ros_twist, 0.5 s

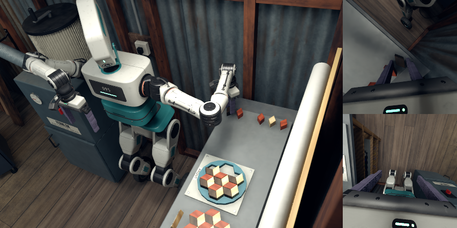R 370 42 1174, 0 0 -100, 0 -100 0, 128. L -162 500 912, 0 0 -100, -65 -76 0, 45. Base. Camera 877 923 2073, -55 -43 -71, -47 87 -16

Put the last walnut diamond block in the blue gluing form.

right_twist: {linear: {x: 0.000, y: 0.000, z: 0.000}, angular: {x: 0.00, y: 0.00, z: 0.00}}
right_gripper: {position: 0.128}
left_twist: {linear: {x: 0.002, y: -0.001, z: 0.022}, angular: {x: 0.00, y: 0.00, z: 0.00}}
left_gripper: {position: 0.021}
cmd_vel: {linear: {x: 0.000, y: 0.000}, angular: {z: 0.000}}
